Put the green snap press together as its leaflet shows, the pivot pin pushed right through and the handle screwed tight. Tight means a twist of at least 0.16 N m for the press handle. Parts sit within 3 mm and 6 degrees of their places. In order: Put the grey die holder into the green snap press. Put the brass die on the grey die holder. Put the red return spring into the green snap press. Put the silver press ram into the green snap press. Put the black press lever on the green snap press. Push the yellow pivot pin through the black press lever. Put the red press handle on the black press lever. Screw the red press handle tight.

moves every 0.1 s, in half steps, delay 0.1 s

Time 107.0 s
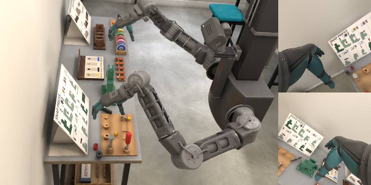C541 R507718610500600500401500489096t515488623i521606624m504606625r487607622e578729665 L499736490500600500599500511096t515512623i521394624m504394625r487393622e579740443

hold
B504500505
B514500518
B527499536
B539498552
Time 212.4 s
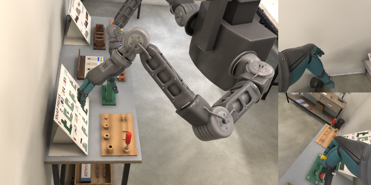C541 R506770615508596525514524404006t516531624i516559625m506545564r490543557e543654666 L491666441500600500591500542096t515512623i521394624m504394625r487393622e582670422

R487500499
R487500499
R489500498
R490500500
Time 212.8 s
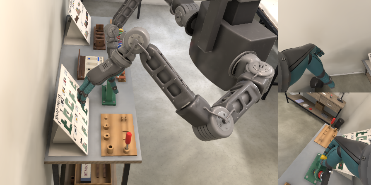C541 R503770614508597525514524404006t516531624i516559625m506545564r490543557e542657666 L491666441500600500591500542096t515512623i521394624m504394625r487393622e582670422

R490500500
Rt500508498i501493498
hold
Rt499510497i501491497
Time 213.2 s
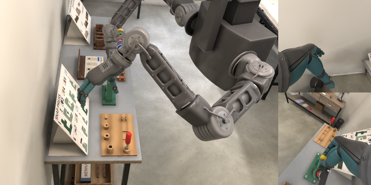C541 R502770614508596525514524404005t516531624i516559625m506545563r490543557e542658666 L491666441500600500591500542096t515512623i521394624m504394625r487393622e582670422

Rt500511497i502489497m500500499
Rt500506499i501495499
Rt500499500i500501500m500500501
Rt500498500i499503500m500500501
R500500500t499496500i499504500
R500500500t499493500i499509500m500500502r500499502
Rt499492500m500499505r500499505
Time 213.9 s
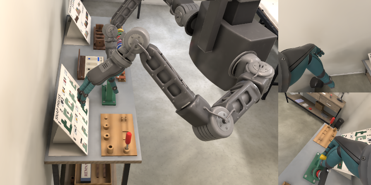C541 R502770614508597525514524404012t516527624i515564626m507545564r490543557e542657666 L491666441500600500591500542096t515512623i521394624m504394625r487393622e582670422

Rt499495500m500500505r500498506
Rt499500500m500501505r500498506
R502496499m500501506r500499505
R505488497
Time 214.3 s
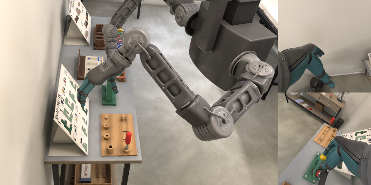C541 R502770614508597525514524404019t515523624i515570626m507545571r490540564e542657666 L491666441500600500591500542096t515512623i521394624m504394625r487393622e582670422

R509478492
R515470483500498500500m500499501
R519476460497494499500t500493500i500507500
R522490434494490499500
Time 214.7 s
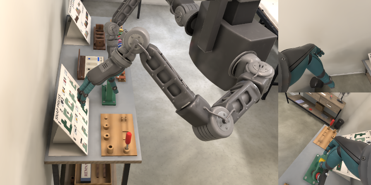C541 R504765610507597525516523404019t515523624i515571626m507544574r490541566e543653666 L491666441500600500591500542096t515512623i521394624m504394625r487393622e582670422

R526506411493486500500
R527514399493482500500
R525518392493482500500
R524520391490482500500
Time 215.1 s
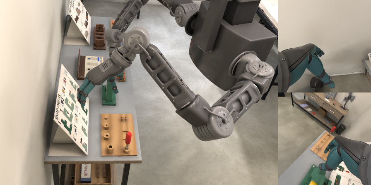C541 R510767589505598520527518406028t515517624i515577626m507544574r490541566e542672666 L491666441500600500591500542096t515512623i521394624m504394625r487393622e582670422

R522518392490482500500
R521518393491482501500
R520520391493482500500e485616440
R521522393493482500500e481600430
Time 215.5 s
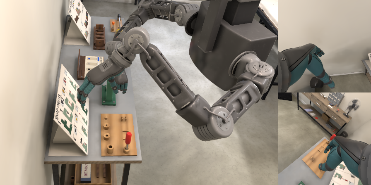C541 R514771566503599514539512409028t515517624i515577626m507544574r490541566e541700657 L491666441500600500591500542096t515512623i521394624m504394625r487393622e581670422

R521522393491482501500
R524524394491482501500
R524526394490482500500
R521524393490482500500
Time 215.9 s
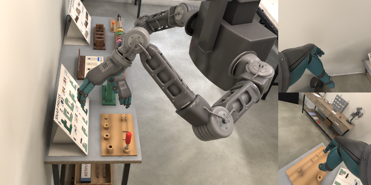C541 R519776543501600508551507414028t515517624i515577626m507544574r490541566e537718641 L491666441500600500591500542096t515512623i521394624m504394625r487393622e582670422

R520524396491482501500
R521522398491482501500
R522522405493484500500
R518518417493486500500
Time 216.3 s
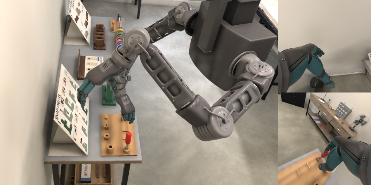C541 R523781522500600503562502421028t515517624i515577626m507544574r490541566e534727622 L491666441500600500591500542096t515512623i521394624m504394625r487393622e582670422

R512514433493488500500
R509512453496492501500
R506508469498496501500
R505504482498498501500
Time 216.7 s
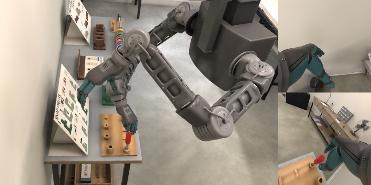C541 R526783511500600500567500426028t515517624i515577626m507544574r490541566e534730611 L491666441500600500591500542096t515512623i521394624m504394625r487393622e582670422

hold
hold
hold
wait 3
R500508500500498500500
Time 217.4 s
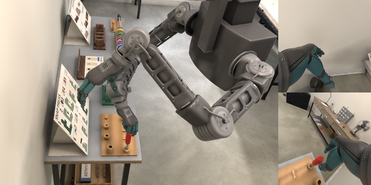C541 R526783510500600499567500426028t515517624i515577626m507544574r490541566e534730611 L491666441500600500591500542096t515512623i521394624m504394625r487393622e582670422

R502518499499498498500
R502524499
R502526499
R502524499
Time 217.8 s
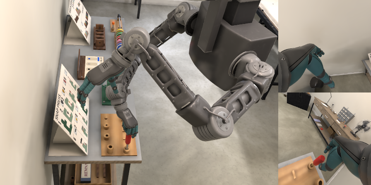C541 R526788509500600499568499426028t515517624i515577626m507544574r490541566e535731610 L491666441500600500591500542096t515512623i521394624m504394625r487393622e582670422

R500522500t500506500i500493500
R500516500t500512500i500487500
R500512500t500512500i500487500
Rt500511500i500493499
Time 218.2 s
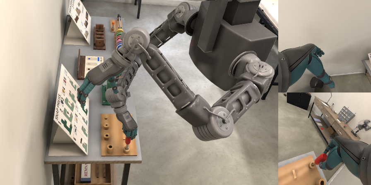C541 R526791509500600499568499426014t515526624i515567626m507544574r490541566e535732609 L491666441500600500591500542096t515512623i521394624m504394625r487393622e582670422

Rt501500500
R501502502t501504498i502491497r500500499
Rt501510497i502484496m500500497r500500497
Rt501517495i503482495
